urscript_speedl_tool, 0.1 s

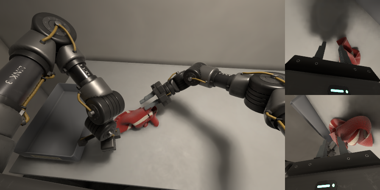R 10 535 389, -83 47 -31, 55 80 -25, 32. L -133 590 231, -2 99 14, -18 -14 97, 41. Base. Head 8 50. Camera 622, 0 77 64, 100 0 0

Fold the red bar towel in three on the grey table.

speedl(in_tool([0.006, 0.012, 0.021, 0.00, 0.00, 0.00]), a=5) # right
rq_move(180) # right
speedl(in_tool([0.022, 0.013, 0.012, 0.00, 0.00, 0.00]), a=5) # left
rq_move(160) # left
set_base([0.000, 0.000, 0.00])
set_head([0.00, 0.00])
